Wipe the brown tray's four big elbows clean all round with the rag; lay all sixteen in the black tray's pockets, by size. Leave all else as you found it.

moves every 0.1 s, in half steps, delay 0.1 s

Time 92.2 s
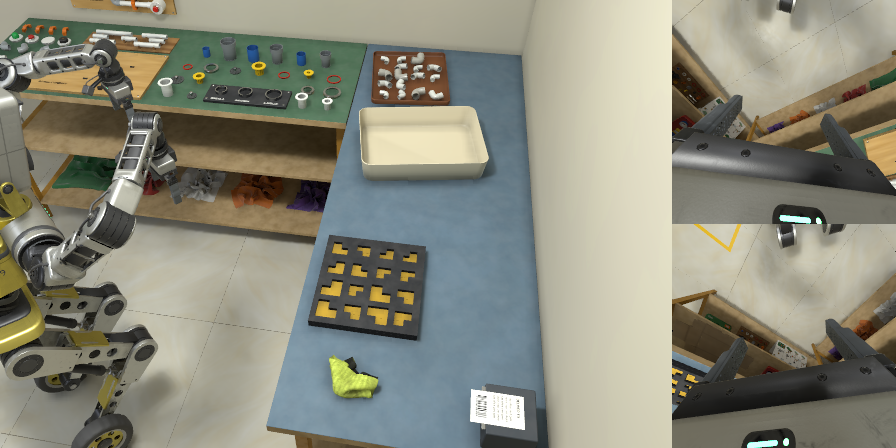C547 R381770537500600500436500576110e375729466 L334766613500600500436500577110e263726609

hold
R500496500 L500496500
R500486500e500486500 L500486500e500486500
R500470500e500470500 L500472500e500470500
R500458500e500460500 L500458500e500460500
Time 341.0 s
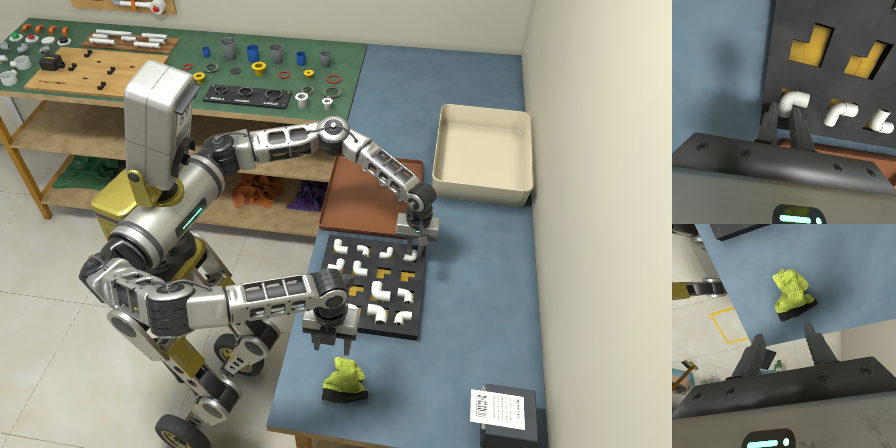C547 R495777419500600500598500482055e425715401 L550813518500600500402500517017e494743560

hold
hold
L502496501
L502486501
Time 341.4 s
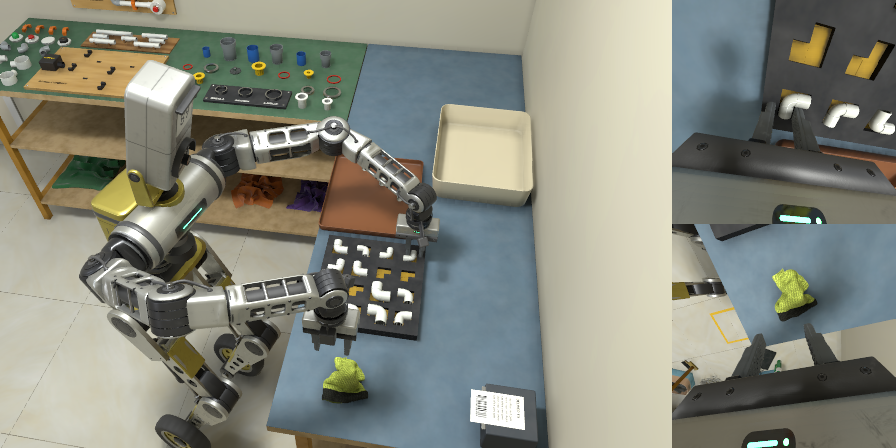C547 R495777419500600500598500482055e425715401 L550814518500600500402500518025e494743560

L500474500500500500507
L497454508
L497442524500502500500
L494454560
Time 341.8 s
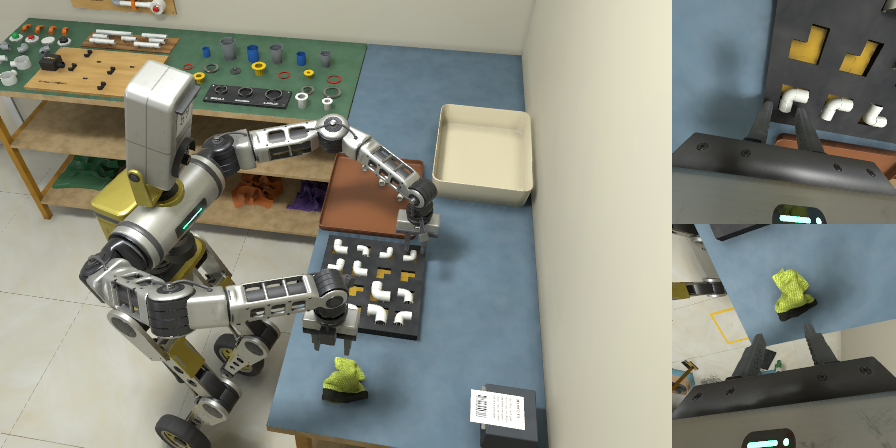C547 R495777418500600500598500482055e425715401 L550806519500600500402500518032e493739563

L489478594500502500500
L486494614500504500500
L485498615e463500578
L485500615500504500500e460500572
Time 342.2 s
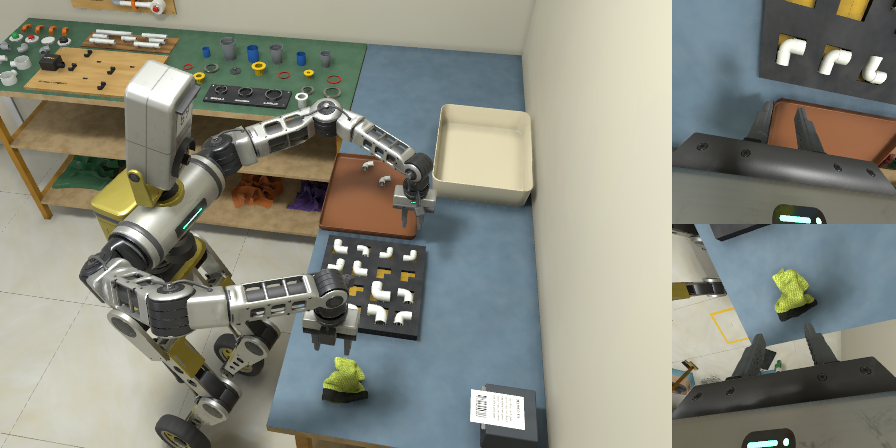C547 R495777419500600500598500482055e425715401 L548802539501600500402501520032e486738580

L485502615502504501500e461504563
L487502616502504501500
L487504612500504500500
L489516590
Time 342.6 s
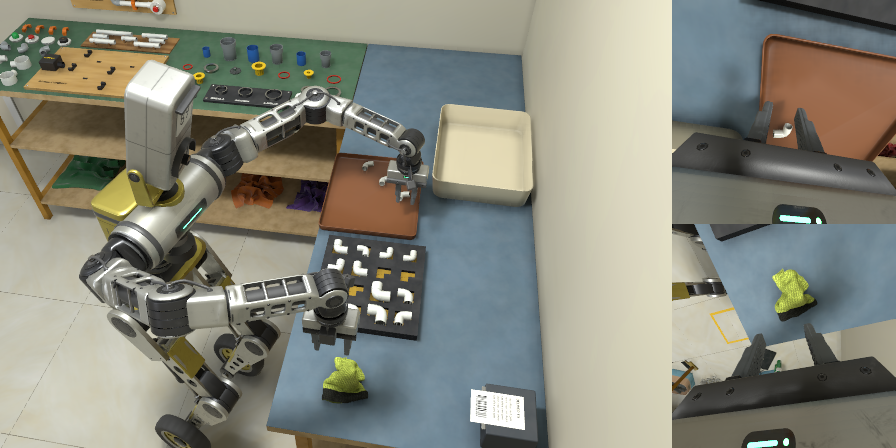C547 R495777419500600500598500482055e425715401 L545802564500600500403500523032e477740594

L492530563
L496532533502502501500
L499524513
hold
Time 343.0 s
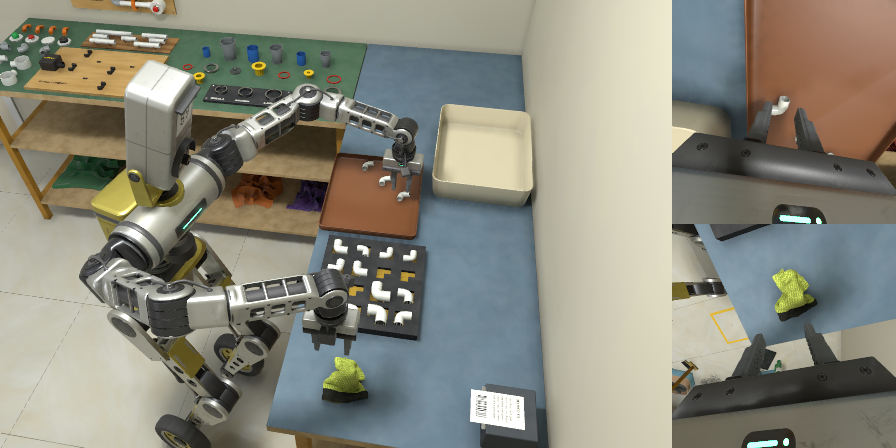C547 R495777419500600500598500482055e425715401 L543807576500600500403500525032e475742597

hold
hold
L499514497500498500500
L499530497
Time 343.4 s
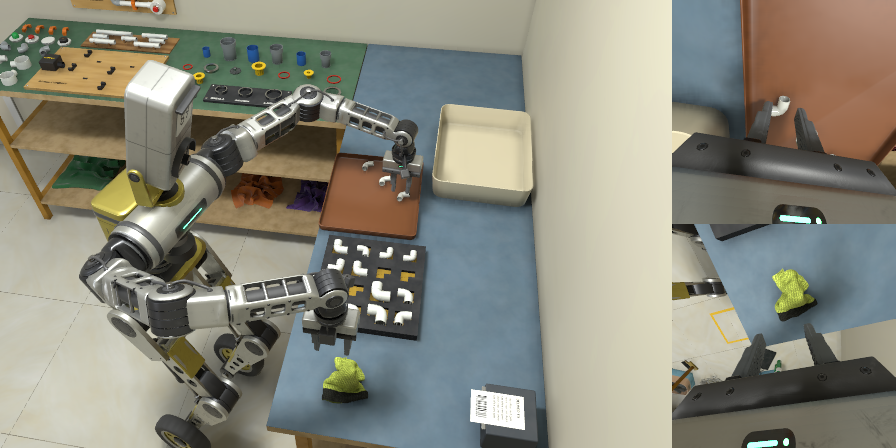C547 R495777419500600500598500482055e425715401 L543808576500600500403500524032e475742596

L500536500
L500532500
L500522500
L500514500
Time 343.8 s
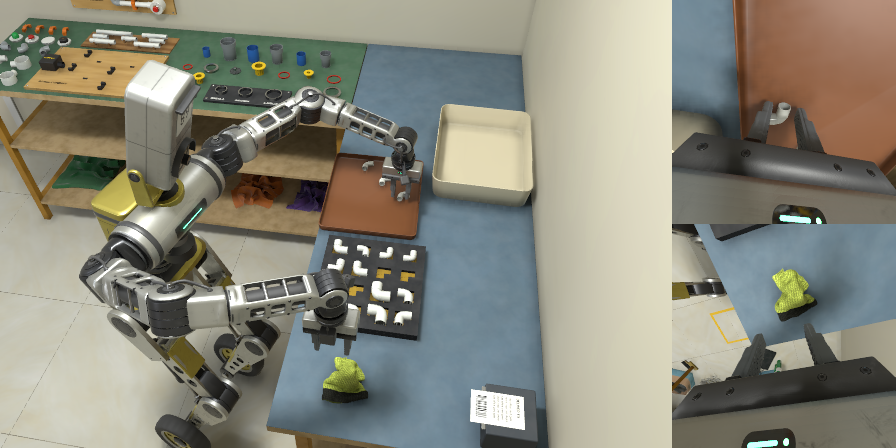C547 R495777419500600500598500482055e425715401 L543815576500600500403500524032e476744596

hold
L500502500500500500468
hold
hold
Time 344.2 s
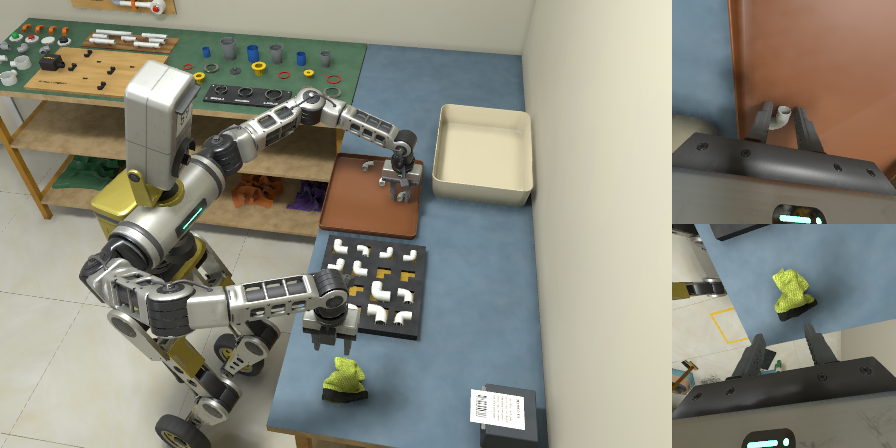C547 R495777419500600500598500482055e425715401 L543817576500600500403500524017e476744595

hold
L500498500
L500486500
L500470500
L499446497
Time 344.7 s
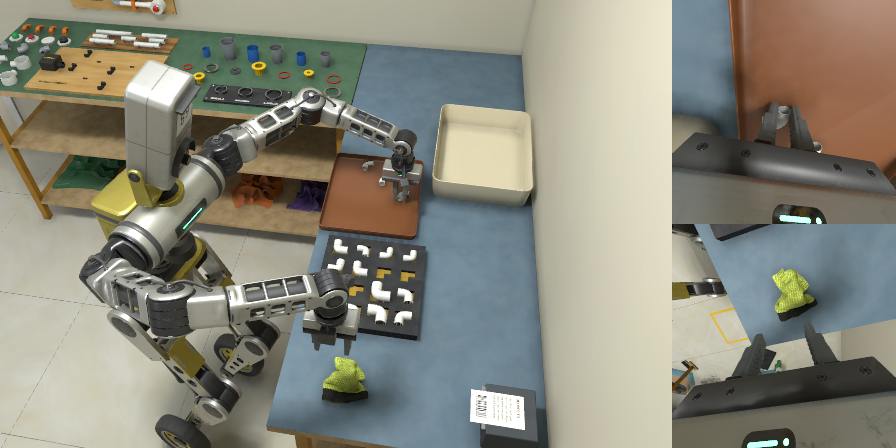C547 R495777419500600500598500482055e425715401 L543815576500600500403500524017e476744596

L496432488
L489440453e502478497
L481460413499498502500
L475480388499496502500
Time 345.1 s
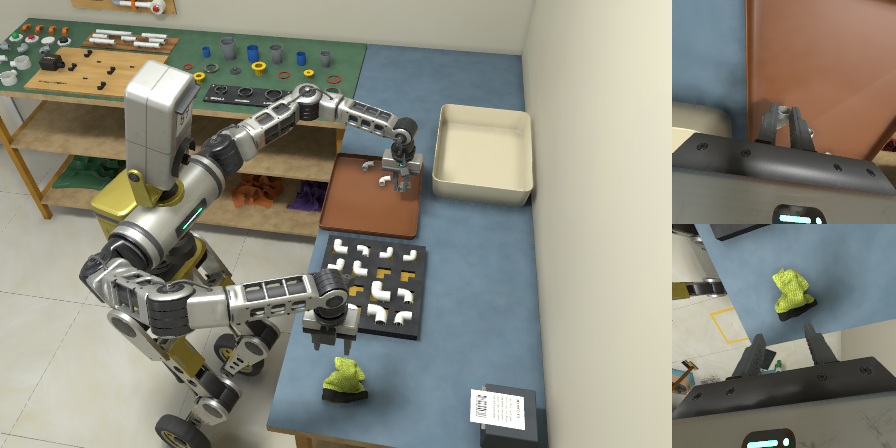C547 R495777419500600500598500482055e425715401 L542802569500600500403500523017e476740596

L471494379500496500500
L469500375
L470500373500498500500e534484453
L472500374e537484443
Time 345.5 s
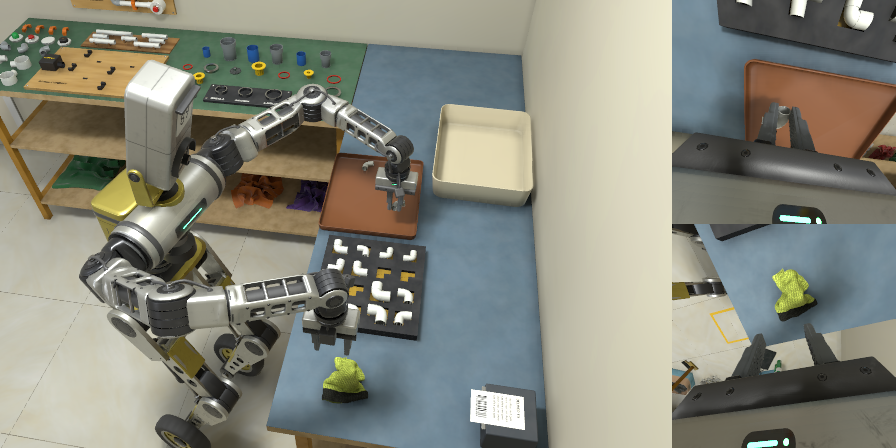C547 R495777419500600500598500482055e425715401 L535801543500600501402500521017e482737588

L471500376497496501500e537484436
L471502376
L472500377500498500500
L473506384500498500500
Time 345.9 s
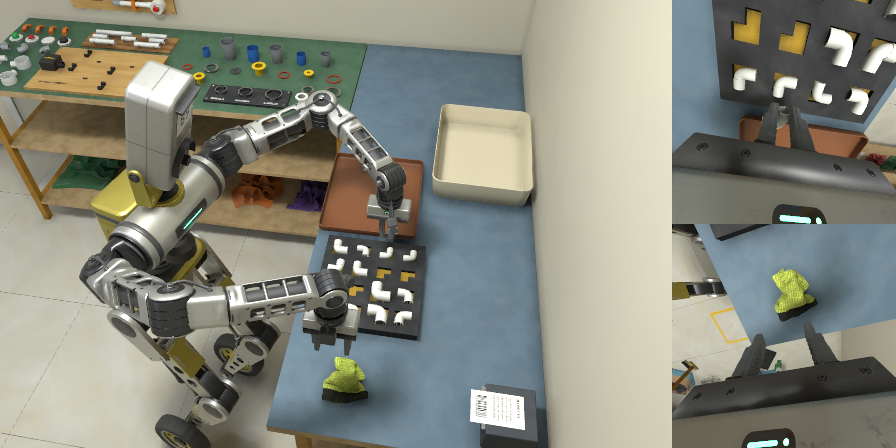C547 R495777419500600500598500482055e425715401 L529801516500600500402500519017e489734572

L476512398
L487518438498498499500
L496520476
L499514497
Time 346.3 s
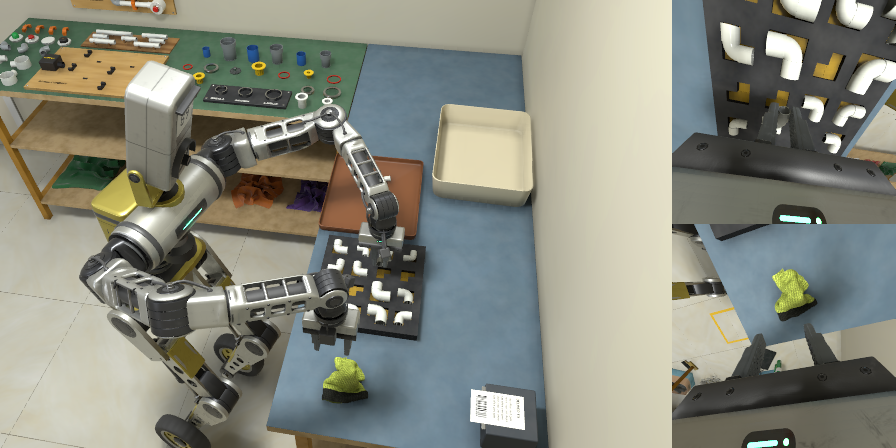C547 R495777418500600500598500482055e425715401 L525804498500600500402500518017e493735562

hold
hold
L500514500
L500528500
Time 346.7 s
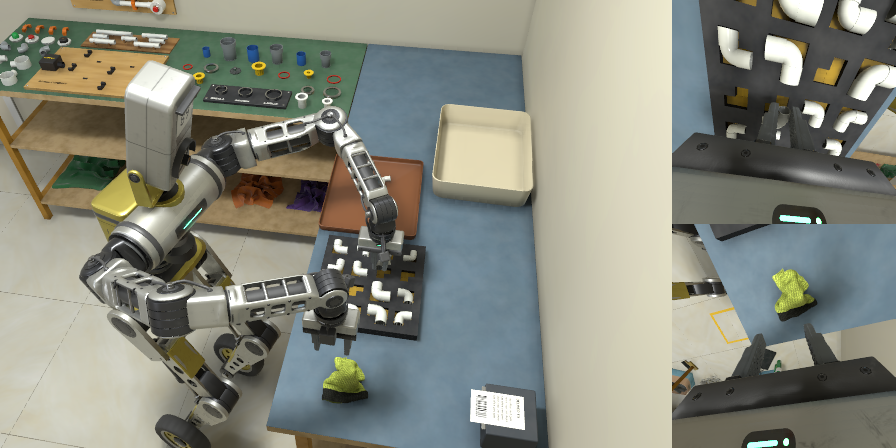C547 R495777419500600500598500482055e425715401 L525805498501600500402501518017e493736562

L500536500
L500532500
L502524501
L502516501
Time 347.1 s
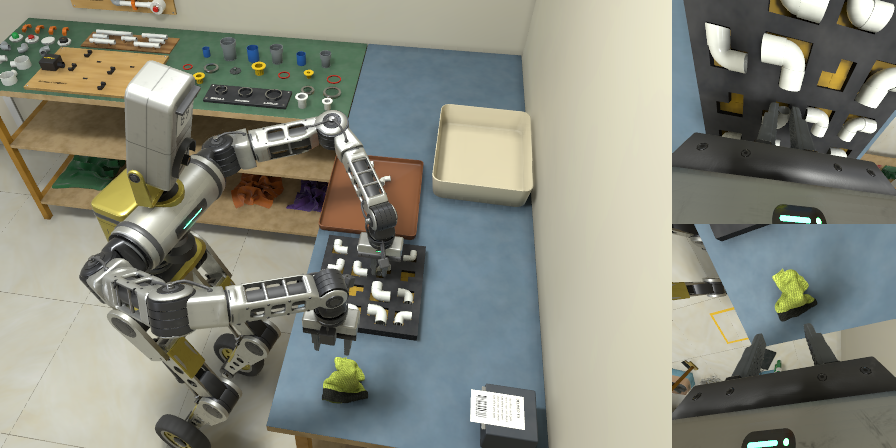C547 R495777419500600500598500482055e425715401 L525812498500600500402500518017e494739561

L500508500e501494494
L500504500502500501510e500496496
L499502502502500501508e500502500
hold
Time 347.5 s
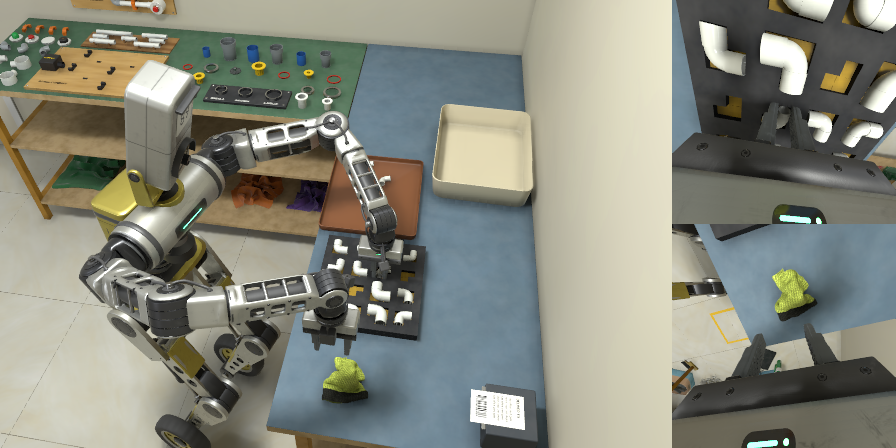C547 R495777419500600500598500482055e425715401 L525814498500600500402500518027e494739560

hold
L500496500
L500486500
L501470503500500500507
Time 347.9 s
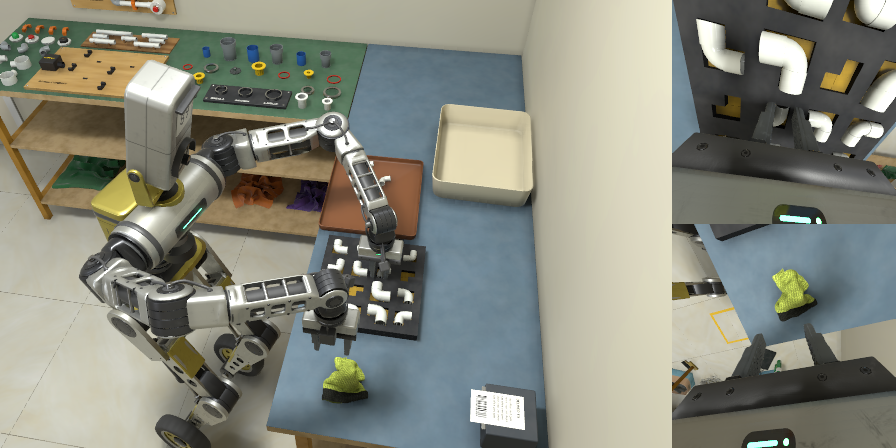C547 R495777419500600500598500482055e425715401 L525813498500600501402500518025e494739560

L502450515
L503438537499498502500
L503456575
L505482609500498500500e466496589
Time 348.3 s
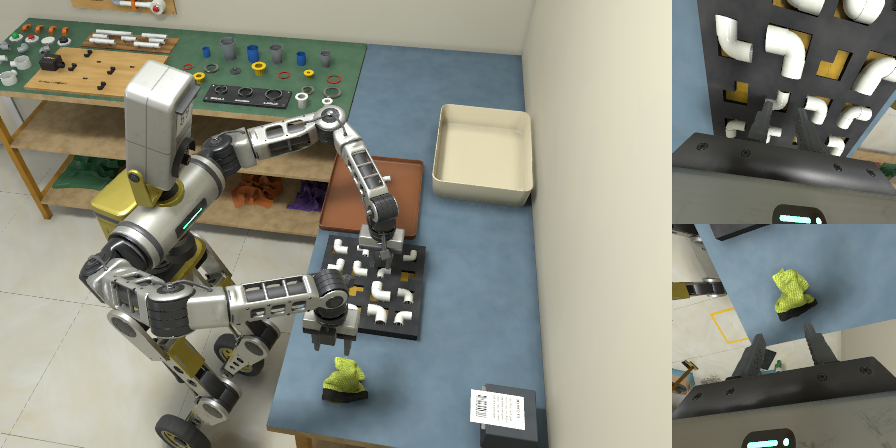C547 R495777418500600500598500482055e425715401 L525802504500600500401500517032e491735569

L507498626500496500500e458504594
L507500626500496500500e452508590
L507502626
L507502626502498501500
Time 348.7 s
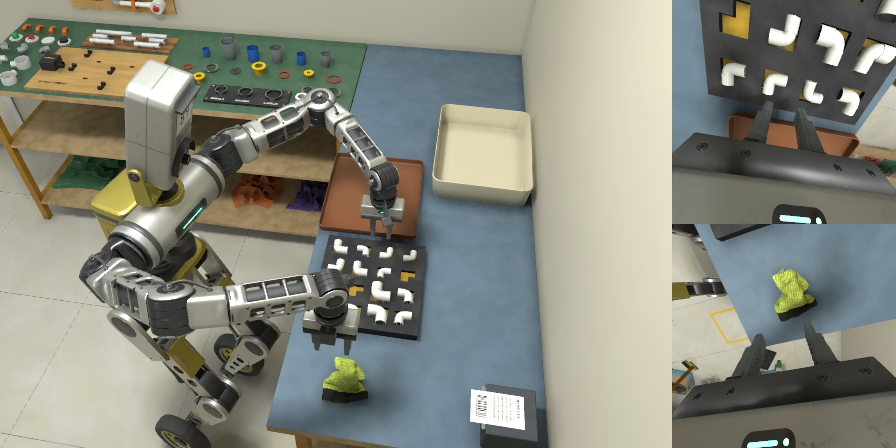C547 R495777419500600500598500482055e425715401 L527802530500600499401500515032e481737589

L507500626502496501500
L507500626500496500500
L507500626500496500500
L507500626
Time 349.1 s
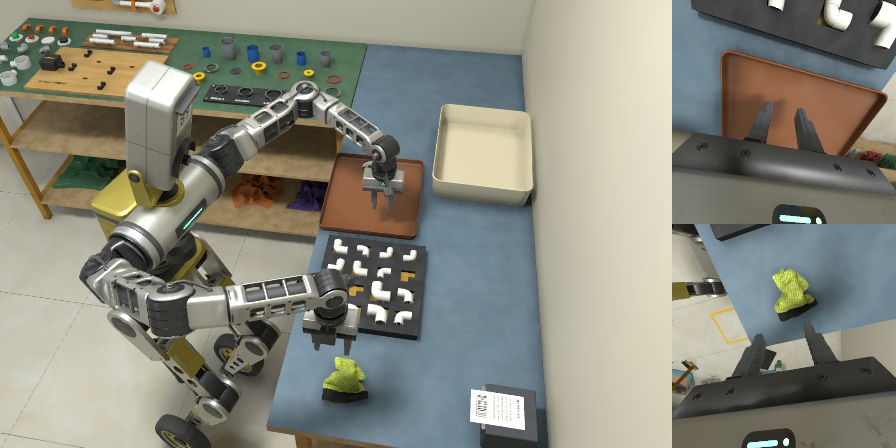C547 R495777419500600500598500482055e425715401 L528802558500600499401500513032e469742602

L508500627503496499500
L506502624
L505516606500498500500
L504530580500498500500
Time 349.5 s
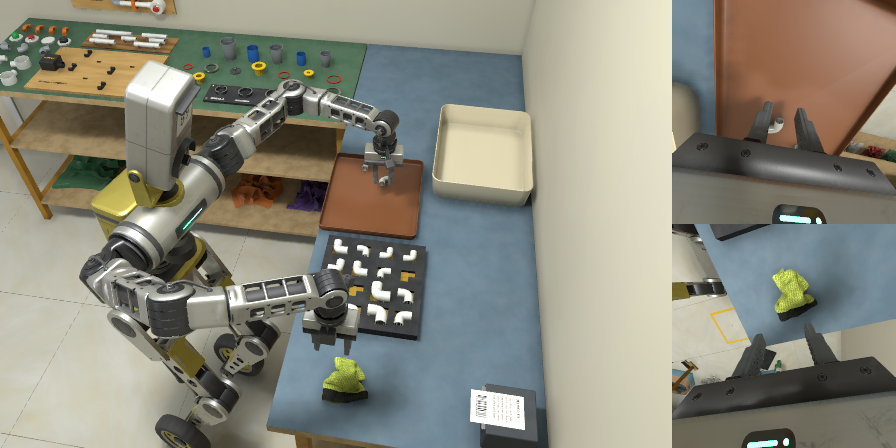C547 R495777419500600500598500482055e425715401 L530802584500600500401500510032e461745608

L503532544
L502524515
L501512503
hold
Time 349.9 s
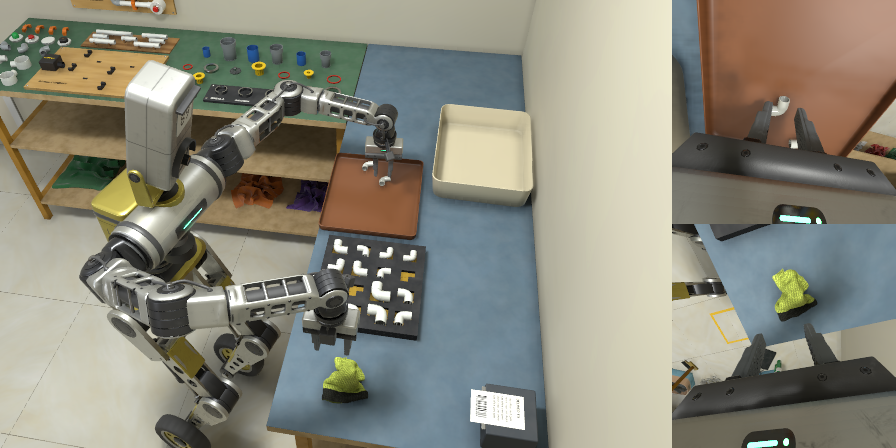C547 R495777418500600500598500482055e425715401 L530808593500600500400500510032e460746609

hold
hold
L500514500500498500500
L498530499
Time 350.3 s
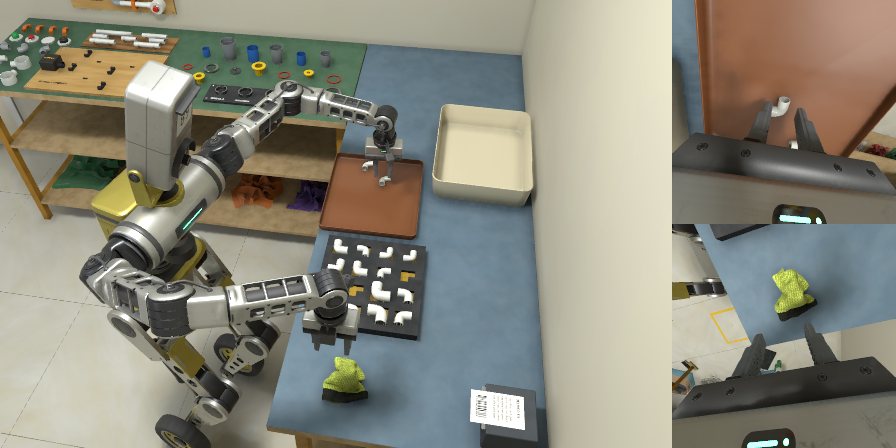C547 R495777418500600500598500482055e425715401 L530809593500600500400500509032e460746609

L500536500
L500532500
L500522500
L500514500
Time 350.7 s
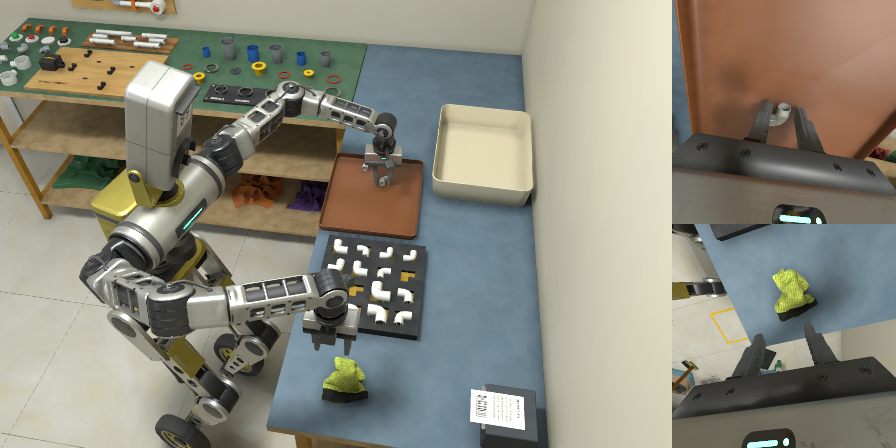C547 R495777419500600500598500482055e425715401 L530816593500600500400500509032e461747608

hold
L501502498500500500468
hold
hold
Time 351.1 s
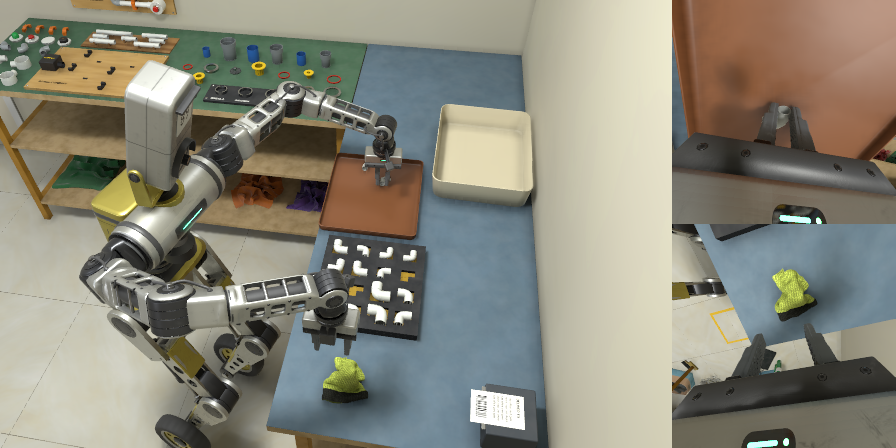C547 R495777419500600500598500482055e425715401 L530817593500600500400500509017e461747608

hold
L500498500
L499488502
L500474500
L499452497
L501436491
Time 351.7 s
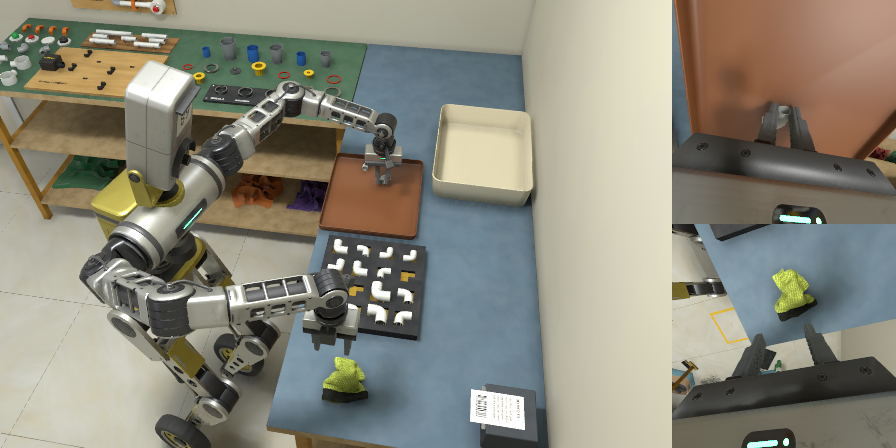C547 R495777419500600500598500482055e425715401 L530813593500600500400500509017e460746608

L504438463
L508454430e522482483
L512474401502502501500e537476471
L514492386500504500500e548476464
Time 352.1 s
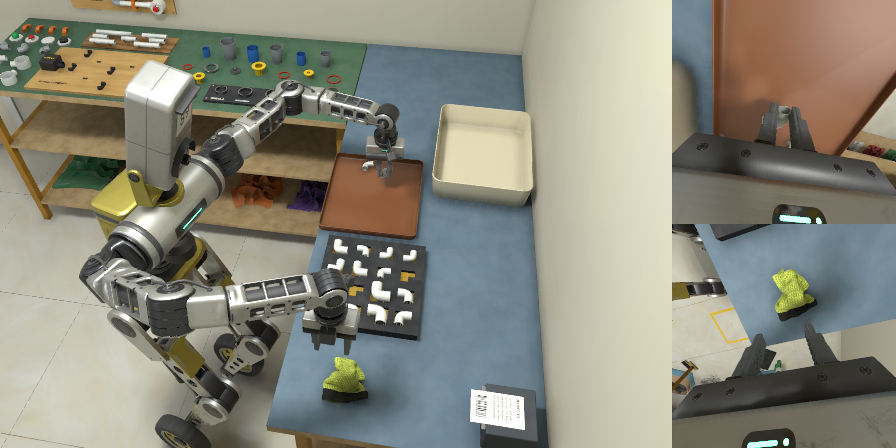C547 R495777419500600500598500482055e425715401 L531801582500600500400500509017e465743605

L515500380500504500500
L514500379499504502500
L512500381
L514500382498504499500
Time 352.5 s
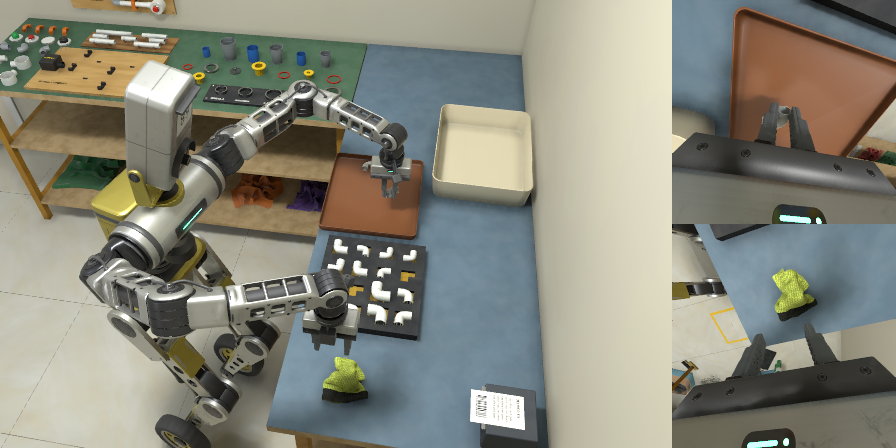C547 R495777419500600500598500482055e425715401 L534801557499600501401499512017e476739595

L514500382
L512500381498504499500e549480424
L515500380
L515500380500504500500
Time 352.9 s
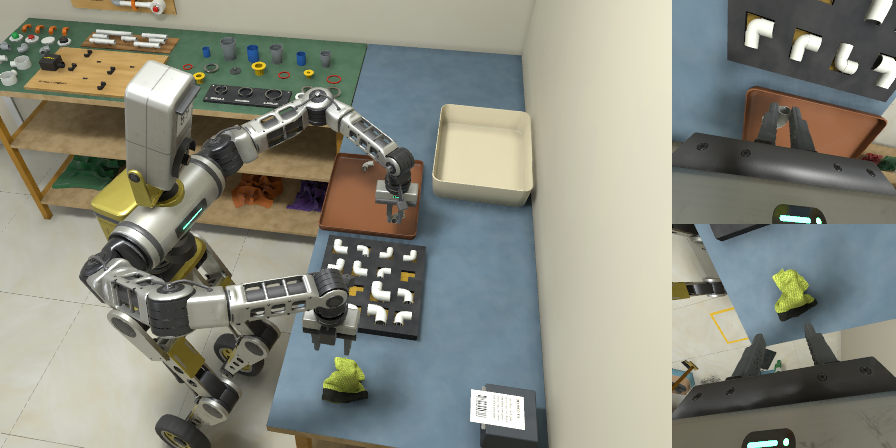C547 R495777419500600500598500482055e425715401 L537801531500600500401500514017e487735578

L512502381
L513500384
L512506392498502499500
L511514410498504499500
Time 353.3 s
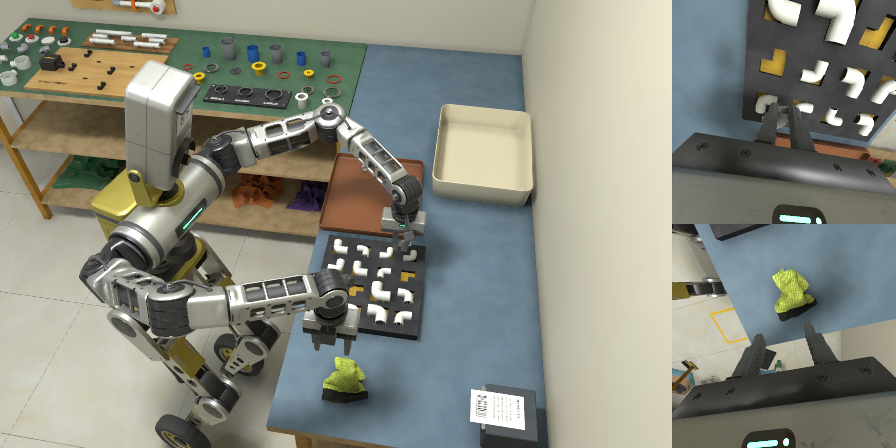C547 R495777419500600500598500482055e425715401 L540801505499600500401499516017e494736557

L508518446
L503518480
L501512498
hold
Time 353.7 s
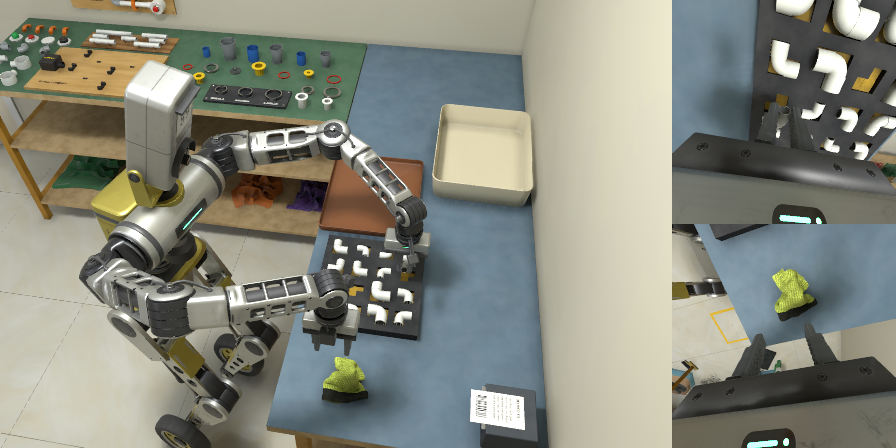C547 R495777419500600500598500482055e425715401 L541805495500600500402500517017e495738550

hold
L502514501
L502530501
L500536500
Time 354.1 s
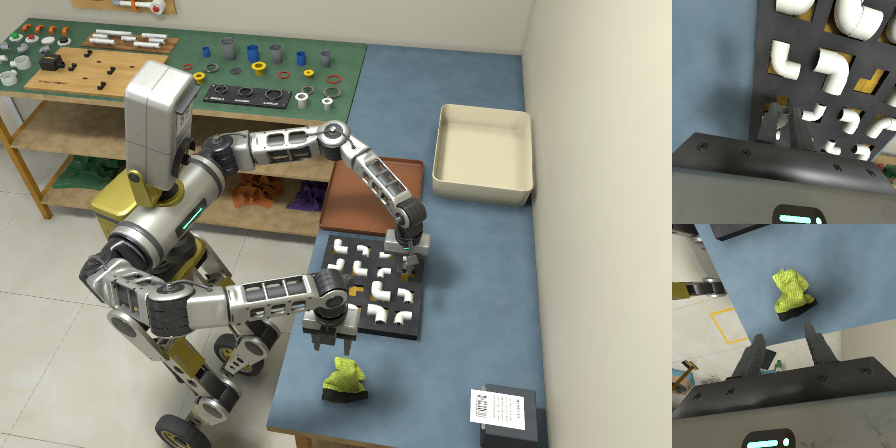C547 R495777419500600500598500482055e425715401 L541807496500600500402500517017e495740550

L500532500
L500524500
L500516500
hold
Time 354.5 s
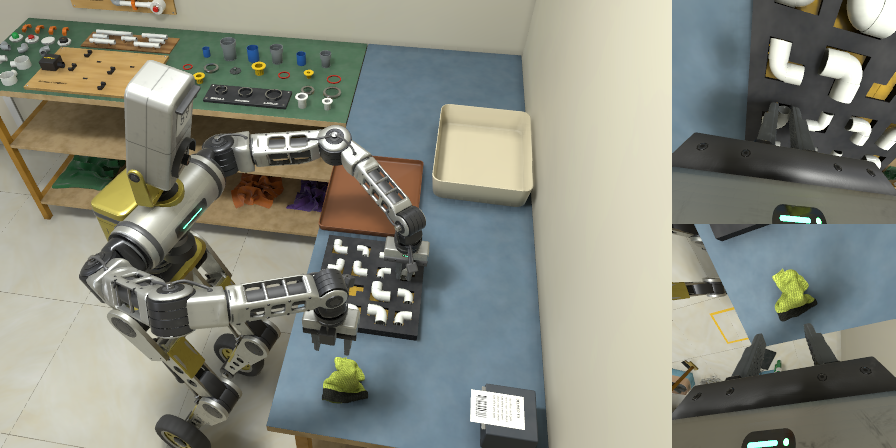C547 R495777419500600500598500482055e425715401 L541813495500600500402500517017e495742549

L502502501500500500510
L501502503500500500508
hold
hold
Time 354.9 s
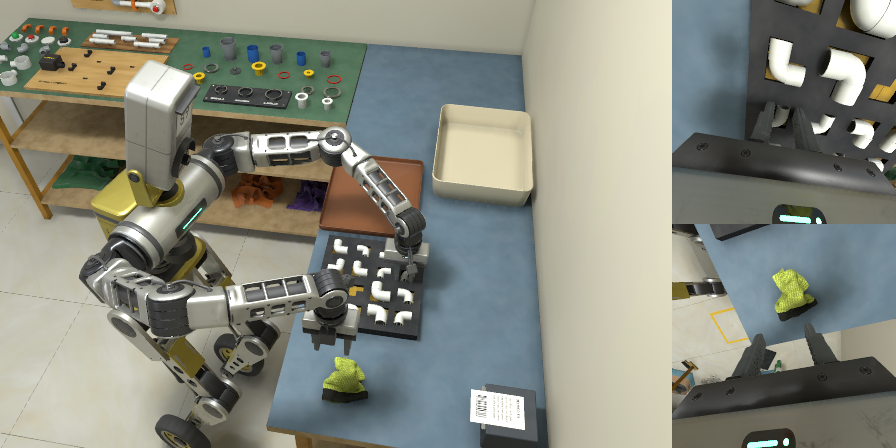C547 R495777419500600500598500482055e425715401 L541814496500600500402500518025e495742549

L499496497
L499486497
L499472502500500500507
L498452515
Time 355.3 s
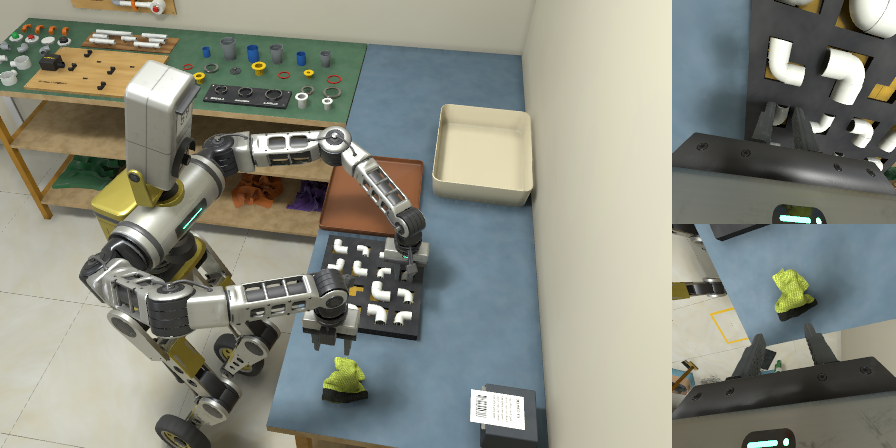C547 R495777419500600500598500482055e425715401 L541812495500600500402500518025e495741550

L493440534
L486454569e486464569
L476480603e477478598
L473498620500498500500
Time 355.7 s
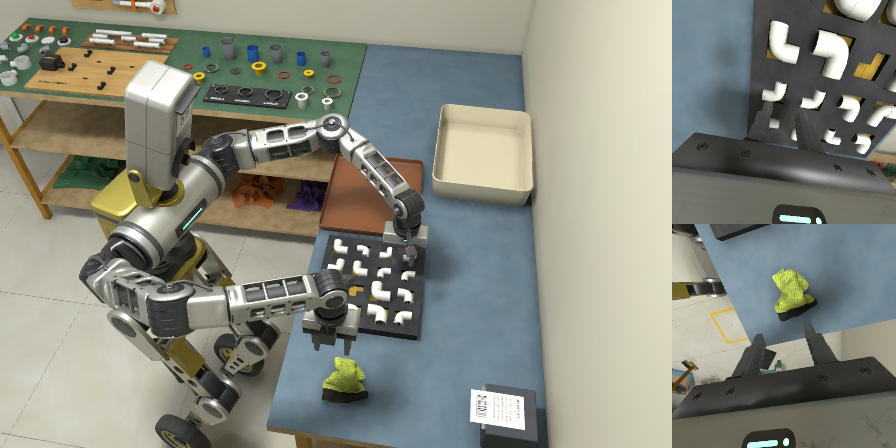C547 R495777418500600500598500482055e425715401 L539802506500600500402500517032e492735564

L474502622
L475500621502498501500
L473500620
L472500621502498501500
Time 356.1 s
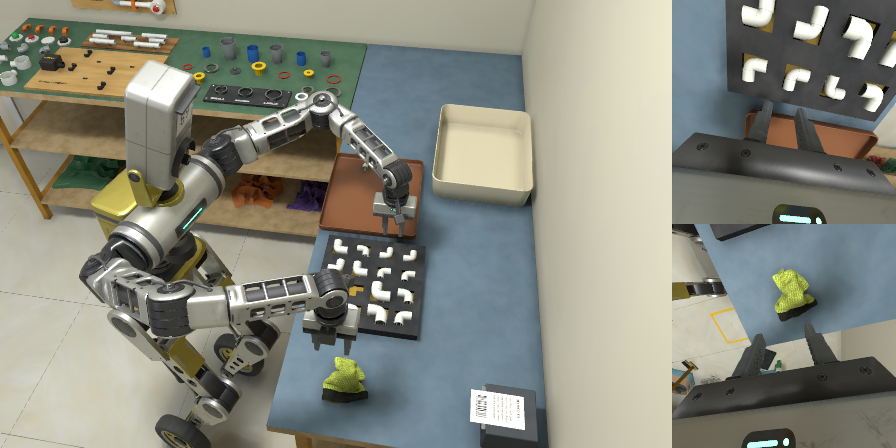C547 R495777419500600500598500482055e425715401 L533802532500600500401500516032e482737587

L474500622
L475500621500498500500
L473500620499496502500
L474500622
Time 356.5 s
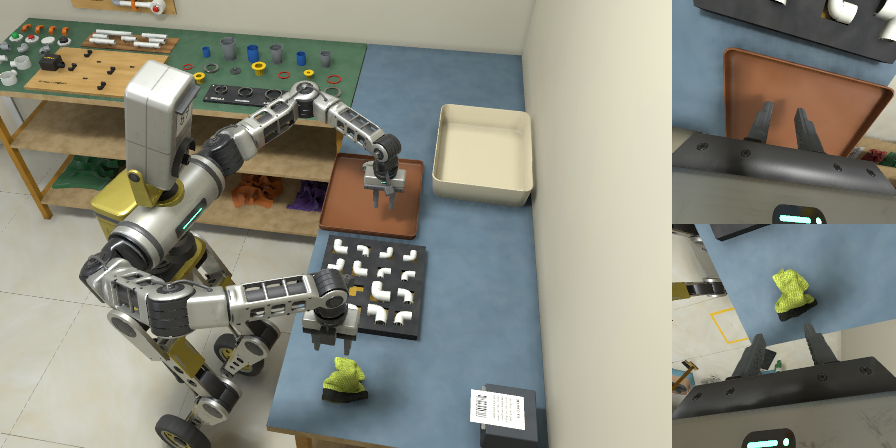C547 R495777419500600500598500482055e425715401 L528802559501600500401501515032e468742603

L475500621502498501500
L475500621
L475500621
L475500621500498500500
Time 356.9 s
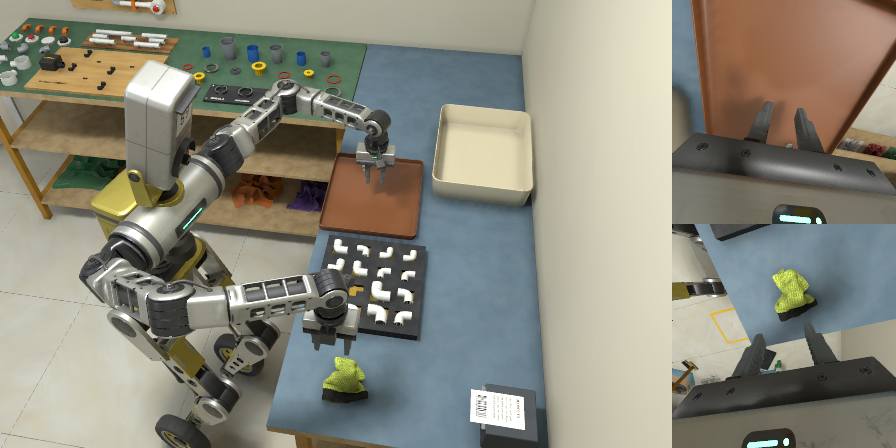C547 R495777419500600500598500482055e425715401 L522802585500600500401500513032e454748612

L474504618e449530518
L477518598502498501500
L484532572
L491530541
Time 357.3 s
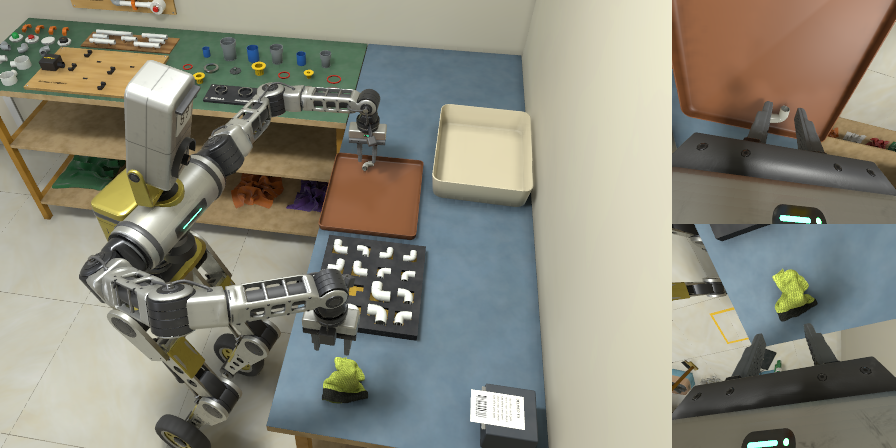C547 R495777419500600500598500482055e425715401 L517804608500600500401500512032e445753615

L498522515
L501512503
hold
hold
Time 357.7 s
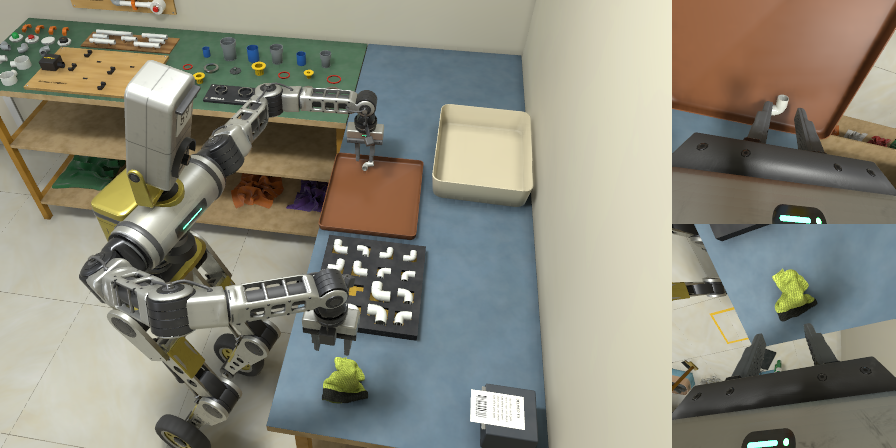C547 R495777419500600500598500482055e425715401 L517808612500600500401500512032e445753616

hold
L502514497500498500500
L503528495
L502534497500498500500
L501532498
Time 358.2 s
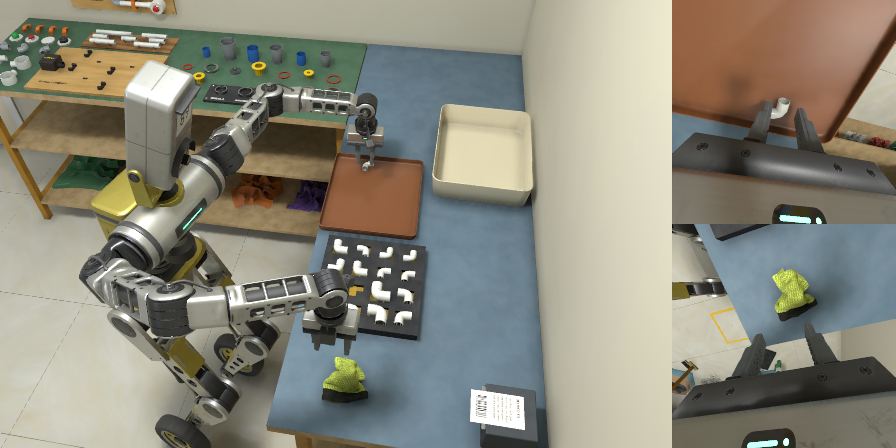C547 R495777419500600500598500482055e425715401 L517812611499600500401499511032e446752615

L500524500
L500514500
L500506500
L500502500500500500468
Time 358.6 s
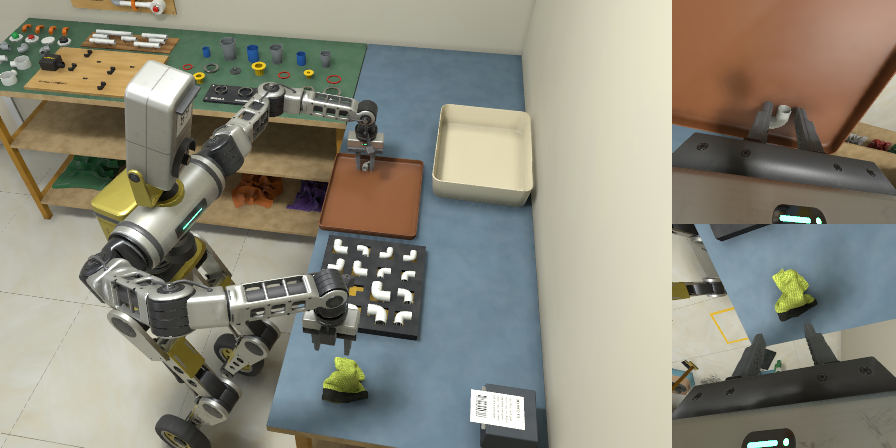C547 R495777419500600500598500482055e425715401 L517816611500600500401500510032e446752615

hold
hold
hold
L500498500
L500488500
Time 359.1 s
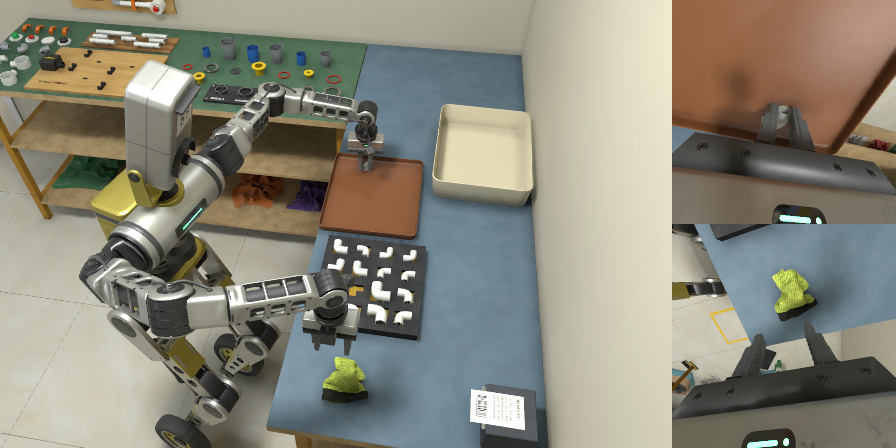C547 R495777419500600500598500482055e425715401 L517817611500600500401499510017e446752615

L500472500
L499450497
L499434490
L497438458
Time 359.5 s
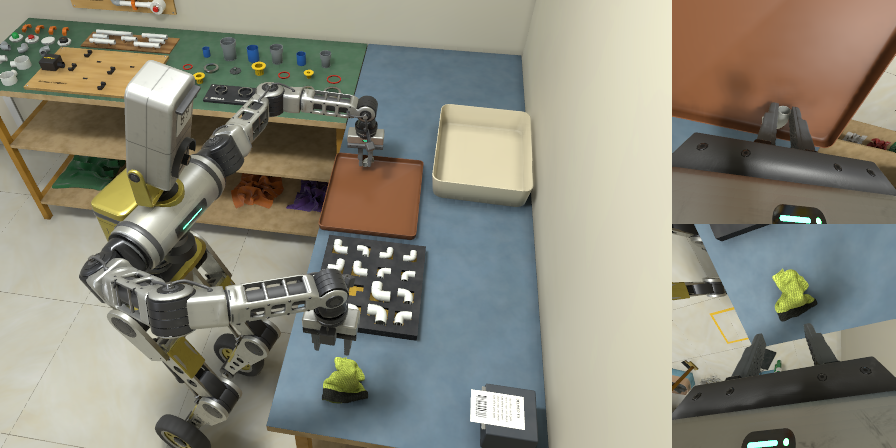C547 R495777419500600500598500482055e425715401 L517809611500600500401500510017e445752615

L494456421500502500500e507502497
L492476394e512502496
L490492383
L489500378499502502500
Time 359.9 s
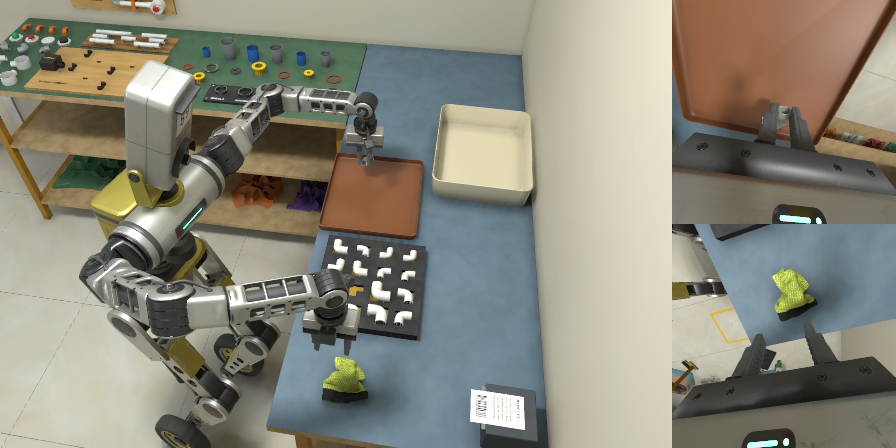C547 R495777419500600500598500482055e425715401 L516800593500600501401500511017e448751615

L490502376
L490502376498502499500
L490500376498502499500
L491500377
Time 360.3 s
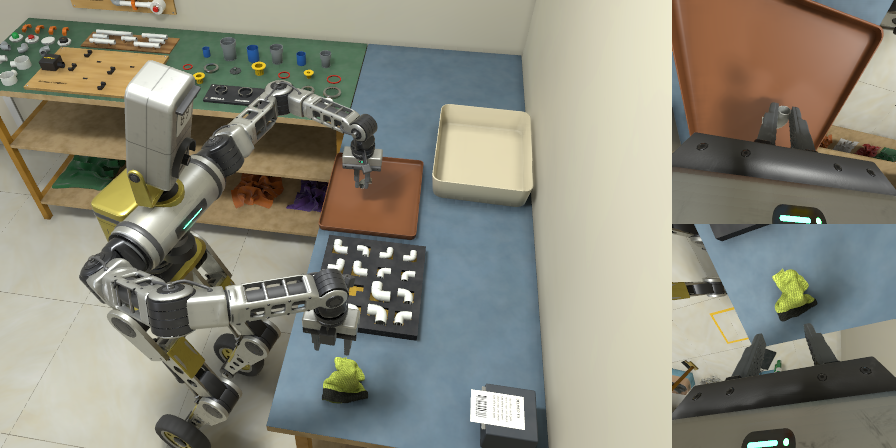C547 R495777419500600500598500482055e425715401 L513801566500600501401500513017e458746610

L491500377499502502500e569466453
L489500378e569458446
L489500378498502499500e572464434
L490500379498502499500e568470427
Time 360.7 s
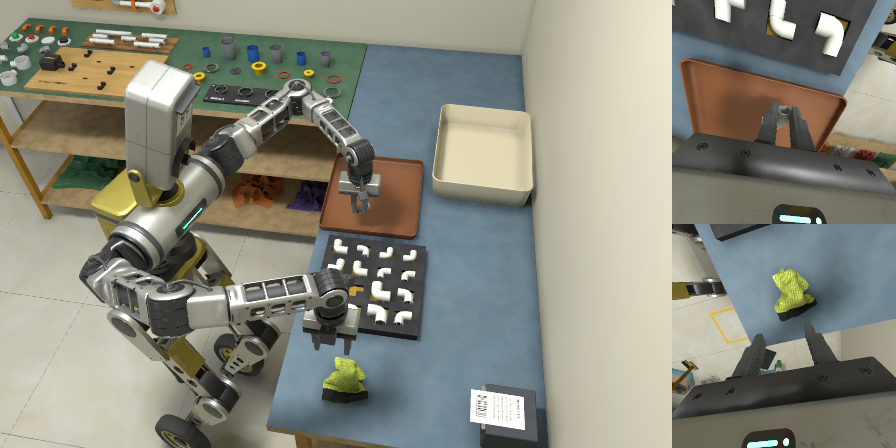C547 R495777419500600500598500482055e425715401 L511801540500600501401500514017e473738598

L491500377e568470413
L491500377498502499500
L491498377498504499500
L490500379
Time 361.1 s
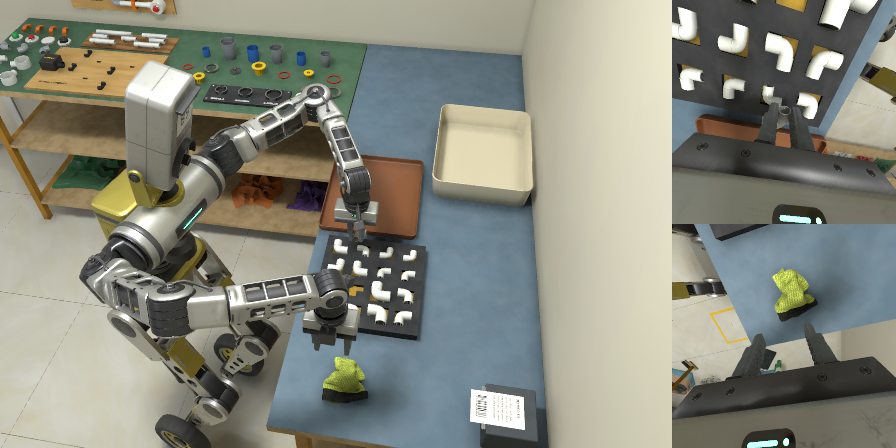C547 R495777418500600500598500482055e425715401 L508801513500600501401500516017e487733578

L490502379500502500500
L489506388500502500500
L491512405e520498411
L495518443e509500447
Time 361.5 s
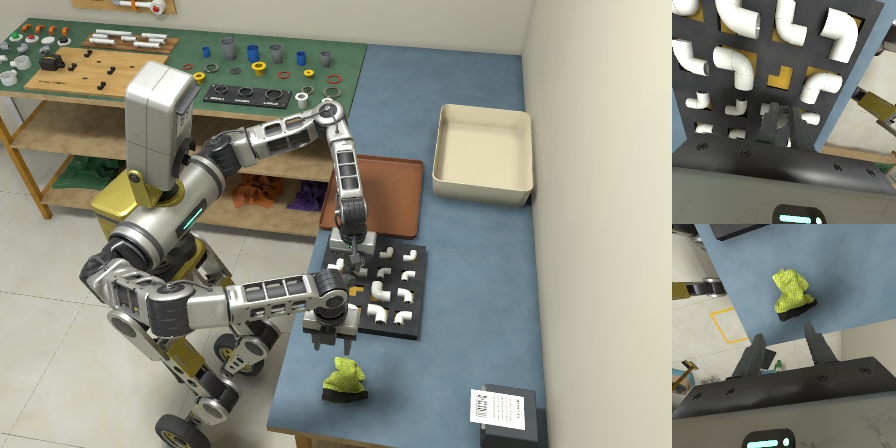C547 R495777418500600500598500482055e425715401 L506802488500600501401500517017e493732555

L499520478
hold
L502504501
L502500501
